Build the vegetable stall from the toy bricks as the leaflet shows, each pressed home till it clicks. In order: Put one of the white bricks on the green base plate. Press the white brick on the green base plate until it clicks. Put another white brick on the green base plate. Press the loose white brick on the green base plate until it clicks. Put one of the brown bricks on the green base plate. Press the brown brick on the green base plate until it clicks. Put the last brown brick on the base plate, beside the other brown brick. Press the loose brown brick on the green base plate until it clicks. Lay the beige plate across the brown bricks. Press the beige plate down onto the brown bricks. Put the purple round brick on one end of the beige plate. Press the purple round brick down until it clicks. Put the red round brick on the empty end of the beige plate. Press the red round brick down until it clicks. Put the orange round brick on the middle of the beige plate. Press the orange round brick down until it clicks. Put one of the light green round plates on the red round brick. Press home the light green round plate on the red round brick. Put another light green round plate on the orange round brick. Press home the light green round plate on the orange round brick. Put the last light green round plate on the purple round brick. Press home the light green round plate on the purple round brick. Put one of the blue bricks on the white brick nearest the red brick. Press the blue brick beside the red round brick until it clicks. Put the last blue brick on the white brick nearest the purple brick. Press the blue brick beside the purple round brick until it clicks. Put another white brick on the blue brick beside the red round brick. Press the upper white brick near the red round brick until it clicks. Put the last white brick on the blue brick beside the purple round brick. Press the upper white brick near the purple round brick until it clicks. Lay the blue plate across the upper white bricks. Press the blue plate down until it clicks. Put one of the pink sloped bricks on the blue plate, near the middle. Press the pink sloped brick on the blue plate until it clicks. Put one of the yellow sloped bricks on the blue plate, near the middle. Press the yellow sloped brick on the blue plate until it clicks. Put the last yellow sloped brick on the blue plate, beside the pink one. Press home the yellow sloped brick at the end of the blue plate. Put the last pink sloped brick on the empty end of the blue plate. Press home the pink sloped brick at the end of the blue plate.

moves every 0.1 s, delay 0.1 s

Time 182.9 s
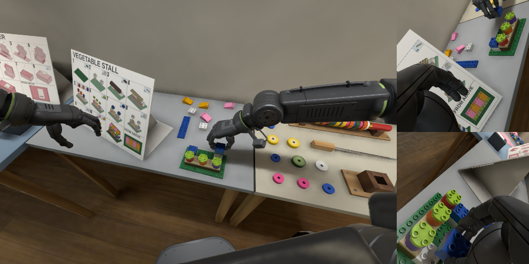C550 R518609326500600500402500522026t513517604i520556605m505556605r492534548l482534544e607541298 L426581313500600500423500436054t512494604i520427605m506427605r492466555l482467550e373540235 E490550

hold
hold
hold
R501505499498502500500
R501511499497503501500e500510502
R501516499e499514503
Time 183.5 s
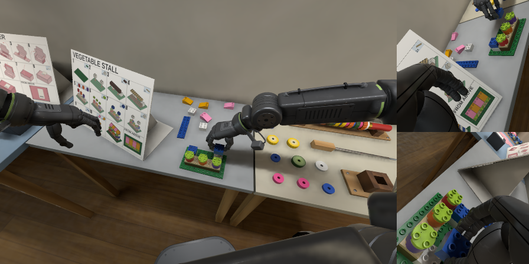C550 R518610325500600499403500523026t513517604i520556605m505556605r492534548l482534544e607542299 L426581313500600500423500436054t512494604i520427605m506427605r492466555l482467550e373540235 E490550

R501518499e499516503
R501519498
R500518497
R500514497
R500509498
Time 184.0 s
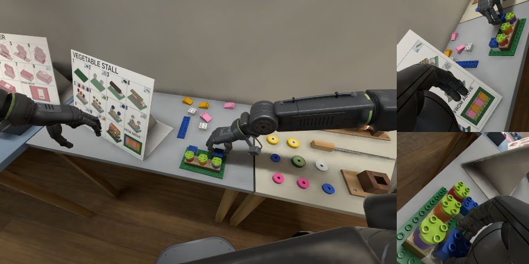C550 R518617325499600497403499525026t513517604i520556605m505556605r492534548l482534544e607546299 L426581313500600500423500436054t512494604i520427605m506427605r492466555l482467550e372540235 E490550

R500506498
R500504499
R500504499
R500504499
hold
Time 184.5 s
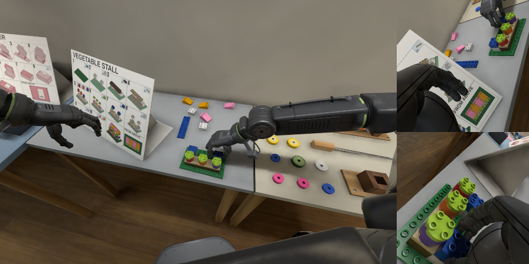C550 R518620325499600497403499525026t513517604i520556605m505556605r492534548l482534544e606548300 L426581313500600500423500436054t512494604i520427605m506427605r492466555l482467550e372540235 E490550

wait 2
Rt503518496i499491498m500492498r500501500l500501500
R501501499t501506499i500497499m500497499
Rt500499500i500501500m500501500r500499500l500499500
R501499499t500499500i500501500m500501500r500499500l500499500
R501493499t500498500i500502500m500502500
R501486499t500498500i500502500m500502500
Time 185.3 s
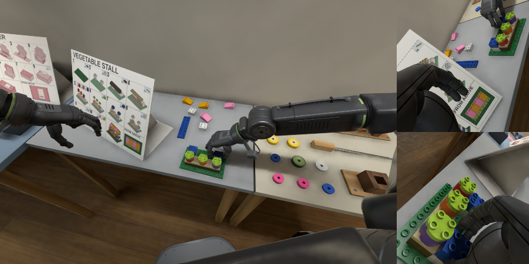C550 R518620325499600497403500525031t513515605i520558606m505558605r492534548l482533544e606548300 L426581313500600500423500436054t512494604i520427605m506427605r492466555l482467550e373540235 E490550

R505480498t500495500i500507500m500507500r500500501l500500501
R509478496i500508500m500508500r500499502
R516484495t500498500r500501504l501499504
R520492494501500499500r500500504
R518501494t500501500r500499503
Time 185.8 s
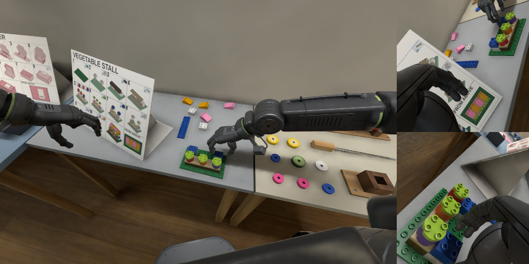C550 R522613324499600498403499525043t512511605i520566606m505566605r492534551l482533547e611546295 L426581313500600500423500436054t512494604i520427605m506427605r492466555l482467550e373540235 E490550

R513507496t500501500r500499503
R507510497l500500502
R503511498
R501512499
R500512499r499501501l500500501
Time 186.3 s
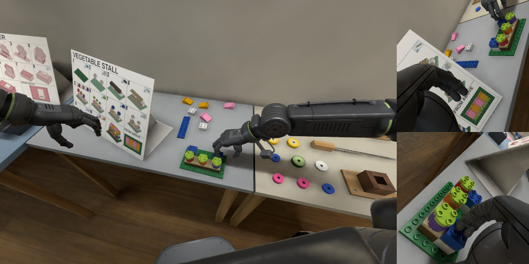C550 R525616323499600498403500525042t513512605i520566605m505566605r492533554l482532549e613548293 L426581313500600500423500436054t512494604i520427605m506427605r492466555l482467550e372540235 E490550

R501514499
R501515499m500502501
Ri500503500
hold
R502506499i500505501m501505503
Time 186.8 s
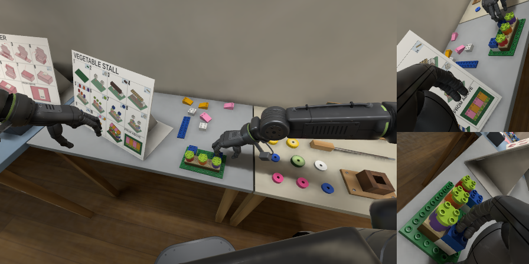C550 R524618324497600500403497525039t513512605i520563604m505564603r491534555l482532550e613549294 L426581314500600500423500436054t512494604i520427605m506427605r492466555l482467550e372540236 E490550

R502499499i500506501m501506504
R502491499499500497500m501506504
R501484499500500497500i500505501
R500484499501500498500m501505502
Ri500499500m500500499
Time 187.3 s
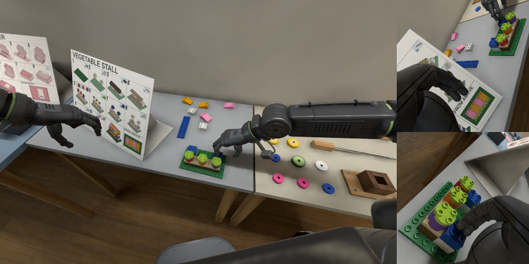C550 R525614323499600499403500525045t513512605i520570606m506570607r491534555l482532550e613548292 L426581313500600500423500436054t512494604i520427605m506427605r492466555l482467550e373540235 E490550

Ri500497500m500498499
Rm499497498
hold
hold
R497490505t500497500i500503500m500503500
R494481512500501500500t500493500i500507499m500507500
